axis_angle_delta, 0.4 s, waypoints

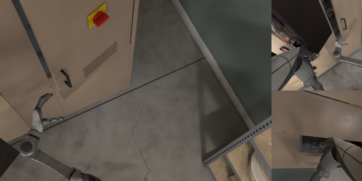R 659 -343 895, 18 -92 -34, 92 4 38, 104, tips 9 -10 133, 25 112 135, 6 113 135, -11 113 131. L 337 -30 1219, 0 0 -100, -100 0 0, 104, tips 9 10 133, 25 -112 135, 6 -113 135, -11 -113 131. Camera 72 -379 2569, 28 -20 -94, -45 -89 5

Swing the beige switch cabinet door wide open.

right position: 0.0 -0.3 -1.6; rotation: 0.30 -0.60 -0.74 7.8; thumb: 0.0 0.0 0.0; index: 0.0 0.0 0.0; middle: 0.0 0.0 0.0; ring: 0.0 0.0 0.0
left position: 0.0 0.0 0.0; rotation: -0.79 -0.60 -0.10 0.1
